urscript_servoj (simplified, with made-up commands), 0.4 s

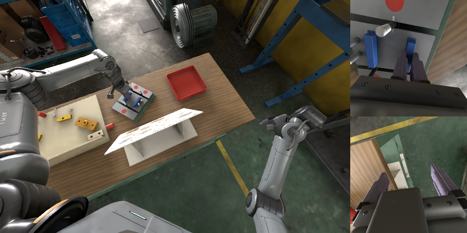R joints 25 12 0 87 28 -115 17, 542 -360 126, 0 0 -100, -74 -67 0, 94. L joints 74 57 -99 74 -67 -2 99, 496 458 48, 0 0 -100, 15 99 0, 13. Torso joints 569. Base. Camera 212 20 777, 34 13 -93, 37 -93 0
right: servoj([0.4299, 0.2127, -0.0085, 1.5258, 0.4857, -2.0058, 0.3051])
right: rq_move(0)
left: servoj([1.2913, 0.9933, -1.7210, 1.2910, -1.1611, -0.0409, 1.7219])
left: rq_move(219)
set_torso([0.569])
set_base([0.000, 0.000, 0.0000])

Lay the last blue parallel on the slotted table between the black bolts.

left: servoj([1.2898, 0.9917, -1.7214, 1.2883, -1.1594, -0.0408, 1.7210])
left: rq_move(110)
set_base([0.000, 0.000, -0.0003])
